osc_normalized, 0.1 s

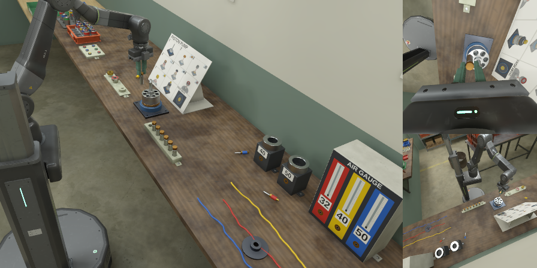R 272 -539 201, 0 0 -100, 42 -91 0, 19. Base. Camera -1176 -236 911, 74 -33 -58, -35 -93 8

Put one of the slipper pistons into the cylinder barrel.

[0.020, -0.078, -0.004, 0.000, 0.000, 0.000, 1.00, 0.000, 0.000, 0.000]
